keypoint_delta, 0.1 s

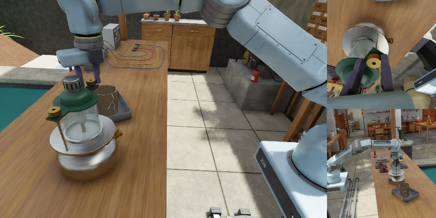R -182 225 482, 0 100 0, 79 0 62, 33. Base. Camera 460, 3 55 84, 100 -5 0

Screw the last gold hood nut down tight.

R500500500500500500500500500 B500500500
